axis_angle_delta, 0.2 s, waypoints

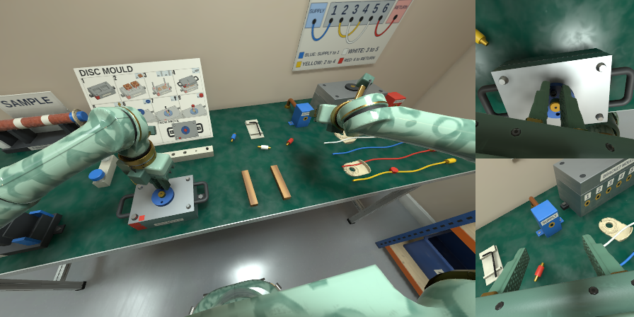R 553 -389 172, 76 -32 -56, -39 -92 -1, 77. L 453 150 85, 0 0 -100, -36 -93 0, 16. Base. Head -12 51. Camera 184 -16 487, 62 -13 -78, -21 -98 0

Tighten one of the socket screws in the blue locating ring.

right position: 0.0 0.0 0.0; rotation: -0.03 -0.02 1.00 0.5
left position: 0.1 0.3 0.1; rotation: 0.00 0.00 1.00 27.0
base: 0.0 0.0 0.0
head: 0.6 0.1
